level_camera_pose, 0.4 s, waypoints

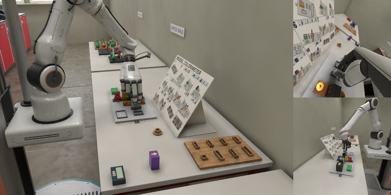R -60 521 1183, 0 100 -2, 17 -2 -99, 16, tips 21 48 177, 34 85 179, 9 85 178, -14 58 83, -31 58 75. Base. Camera 592, 0 40 92, 100 1 0
R485630546500600498517498401016t500500500i500500500m500500500r500500500l500500500 B500500500

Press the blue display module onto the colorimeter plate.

R485629546500600498517498401016i499500499m500501500r500499508l500499506
